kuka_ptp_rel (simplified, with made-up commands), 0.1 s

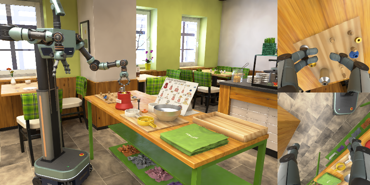R joints -3 93 119 91 -86 -61, 393 -435 386, 0 0 -100, 0 100 0, 126, tips 0 -75 146, 12 74 147, -12 74 147. L joints 22 23 78 22 -101 18, 522 398 165, 0 0 -100, -92 -39 0, 27, tips 0 22 129, 12 -21 130, -12 -21 131. Torso joints 881. Base. Camera 1331 -1648 562, -30 93 -21, 95 30 0

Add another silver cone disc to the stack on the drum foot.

R: PTP_REL {A1 -0.04, A2 0.05, A3 0.00, A4 0.03, A5 0.05, A6 0.00}
L: PTP_REL {A1 0.04, A2 -0.01, A3 -0.07, A4 -0.01, A5 0.02, A6 -0.03}
L: GRIP(27.0)
SET_base({forward -1.6, left 19.2, turn_left -1.86})
